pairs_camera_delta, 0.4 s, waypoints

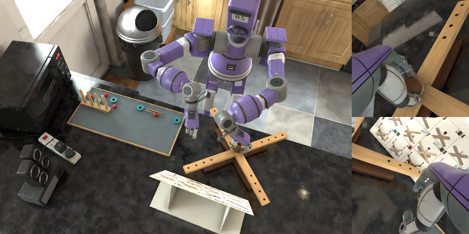R 85 70 1422, -1 56 83, -1 83 -56, 28, tips 16 18 107, 16 76 107, 6 44 74, -10 40 66. L 305 157 1414, -2 57 82, -97 -20 12, 34, tips 15 -22 125, 24 -71 125, 6 -71 125, -10 -40 66. Base. Camera 1345, 1 -57 -82

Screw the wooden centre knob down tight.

R: position x=+0 y=+0 z=+0 grip=-1 thumb thumb_x=+0 thumb_y=+0 thumb_z=+0 index index_x=+0 index_y=+0 index_z=+0 middle middle_x=+0 middle_y=+0 middle_z=+0 ring ring_x=+0 ring_y=+0 ring_z=-1 | L: position x=-1 y=-1 z=-1 rotation rx=+0.2 ry=-7.2 rz=-10.5 grip=-21 thumb thumb_x=+1 thumb_y=-20 thumb_z=-5 index index_x=-2 index_y=+10 index_z=-2 middle middle_x=+0 middle_y=+9 middle_z=-3 ring ring_x=+0 ring_y=+0 ring_z=-2 | base forward=+0 left=+0 turn_left=+0.0
